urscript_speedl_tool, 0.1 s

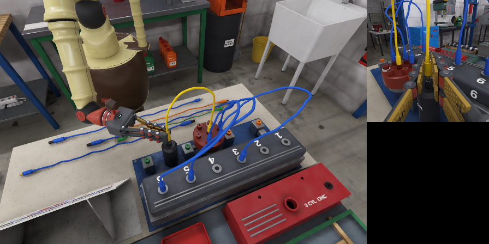R -73 486 368, 95 4 -32, -32 -1 -95, 13. Base. Camera 659, -2 76 65, 100 2 0

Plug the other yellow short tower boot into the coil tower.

speedl(in_tool([-0.024, -0.001, -0.002, 0.00, 0.00, 0.00]), a=5)
rq_move(242)
set_base([0.000, 0.000, 0.00])
